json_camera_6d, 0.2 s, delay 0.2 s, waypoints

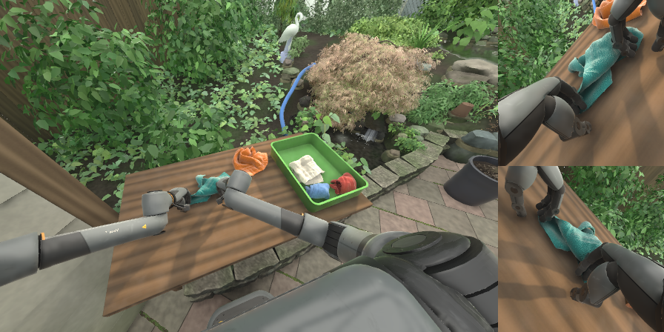R -108 141 771, 2 70 71, -63 -55 55, 25, tips 17 26 124, 25 67 125, 6 67 124, -14 68 121. L -282 176 739, 0 70 71, 1 71 -70, 24, tips 17 -26 124, 25 -67 125, 6 -67 125, -14 -68 121. Base. Camera 680, 0 -68 -73
{"right": {"position": [-0.108, 0.141, 0.771], "rotation": [-0.780, 0.456, -0.429, -0.626, -0.549, 0.554], "gripper": 0.025, "thumb": [0.017, 0.026, 0.124], "index": [0.025, 0.067, 0.125], "middle": [0.006, 0.067, 0.124], "ring": [-0.014, 0.068, 0.121]}, "left": {"position": [-0.282, 0.176, 0.739], "rotation": [1.000, -0.004, 0.010, 0.010, 0.715, -0.699], "gripper": 0.024, "thumb": [0.017, -0.026, 0.124], "index": [0.025, -0.067, 0.125], "middle": [0.006, -0.067, 0.125], "ring": [-0.014, -0.068, 0.121]}, "base": [0.000, 0.000, 0.000]}

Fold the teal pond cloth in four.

{"right": {"position": [-0.090, 0.161, 0.754], "rotation": [-0.799, 0.438, -0.412, -0.601, -0.564, 0.566], "gripper": 0.025, "thumb": [0.017, 0.026, 0.124], "index": [0.025, 0.067, 0.125], "middle": [0.006, 0.068, 0.124], "ring": [-0.015, 0.069, 0.121]}, "left": {"position": [-0.285, 0.204, 0.716], "rotation": [1.000, 0.004, 0.002, -0.002, 0.711, -0.703], "gripper": 0.025, "thumb": [0.017, -0.027, 0.124], "index": [0.025, -0.067, 0.125], "middle": [0.006, -0.068, 0.125], "ring": [-0.014, -0.068, 0.121]}, "base": [0.000, 0.000, 0.000]}
